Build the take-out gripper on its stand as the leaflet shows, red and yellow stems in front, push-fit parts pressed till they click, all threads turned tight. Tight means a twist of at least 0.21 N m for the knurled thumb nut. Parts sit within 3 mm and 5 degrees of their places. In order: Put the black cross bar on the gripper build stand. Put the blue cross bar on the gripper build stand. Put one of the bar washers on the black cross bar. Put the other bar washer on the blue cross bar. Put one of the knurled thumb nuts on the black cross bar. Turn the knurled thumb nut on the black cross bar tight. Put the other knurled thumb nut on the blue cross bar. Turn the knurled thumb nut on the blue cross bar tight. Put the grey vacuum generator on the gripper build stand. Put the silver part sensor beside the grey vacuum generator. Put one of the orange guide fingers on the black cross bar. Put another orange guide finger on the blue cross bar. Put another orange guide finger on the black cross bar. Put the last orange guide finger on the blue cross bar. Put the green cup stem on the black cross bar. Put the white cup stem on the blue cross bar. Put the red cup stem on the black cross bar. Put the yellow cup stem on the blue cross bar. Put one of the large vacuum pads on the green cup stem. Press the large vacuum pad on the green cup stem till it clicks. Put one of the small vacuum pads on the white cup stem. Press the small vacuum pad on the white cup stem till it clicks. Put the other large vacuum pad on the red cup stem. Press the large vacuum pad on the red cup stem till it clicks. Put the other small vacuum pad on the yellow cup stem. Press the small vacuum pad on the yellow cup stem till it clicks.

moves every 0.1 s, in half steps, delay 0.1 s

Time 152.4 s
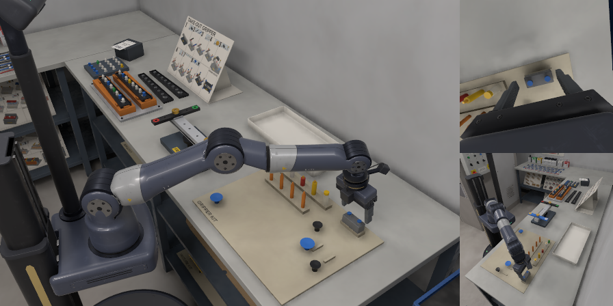C537 R584729479517598512555500417080e490665471

hold
hold
hold
R494520493
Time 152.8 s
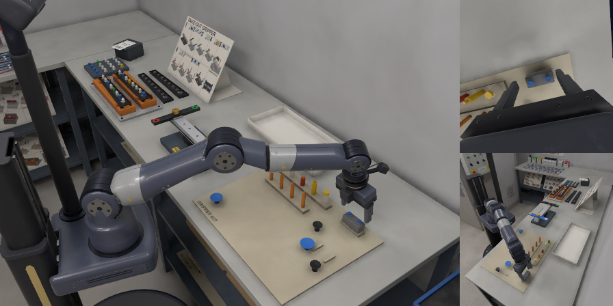C537 R584729480518598512555500417080e490664471

R492544488
R493546491500502500500
R497538497
R498522499
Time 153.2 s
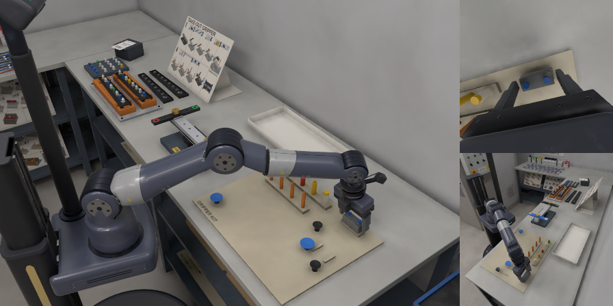C537 R583737478517598512555500416080e490664471

hold
hold
R498498499500500500460
R498498499500500500460
R498498499500500500460
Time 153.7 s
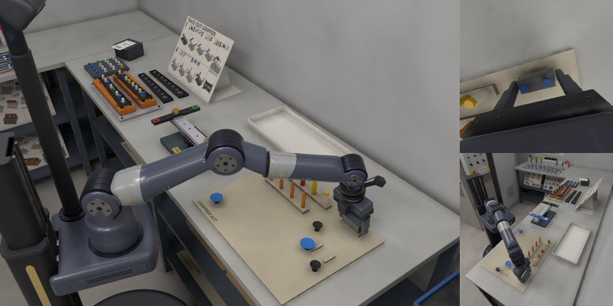C537 R583739478518598512555500416075e490665471

R498498499500500500460
R498494499500500500490
R498478499500500500490
R497458501500500500490
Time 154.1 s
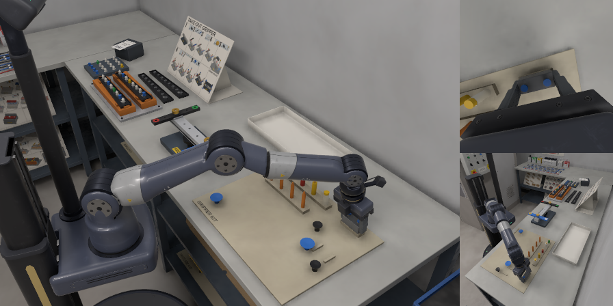C537 R583739478517598512555500416065e490666471

R488440508
R476432518
R458432535
R440442550
